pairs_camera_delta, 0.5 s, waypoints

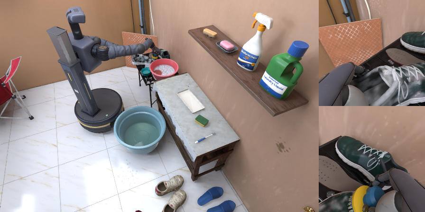R -51 -583 2163, -16 64 75, 86 -28 43, 22, tips 16 29 124, 23 65 124, 6 67 124, -10 43 56, -22 42 51. L -255 -557 2196, 47 58 66, -3 76 -65, 67, tips 15 -8 125, 20 -90 126, 4 -89 126, -13 -88 122, -27 -87 110. Base. Camera 1847, -1 -65 -76

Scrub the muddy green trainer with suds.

R: position x=-16 y=-3 z=-2 rotation rx=+0.0 ry=+0.2 rz=-0.2 grip=-15 thumb thumb_x=+1 thumb_y=+26 thumb_z=-9 index index_x=-1 index_y=-14 index_z=-4 middle middle_x=-1 middle_y=-15 middle_z=-6 ring ring_x=+0 ring_y=+0 ring_z=+0 little little_x=+1 little_y=+0 little_z=+0 | L: position x=+0 y=+0 z=+0 rotation rx=-0.3 ry=+0.0 rz=+0.0 grip=-15 thumb thumb_x=+3 thumb_y=-40 thumb_z=-8 index index_x=+0 index_y=+20 index_z=+0 middle middle_x=+0 middle_y=+13 middle_z=-1 ring ring_x=+1 ring_y=+8 ring_z=-1 little little_x=+0 little_y=-1 little_z=+0
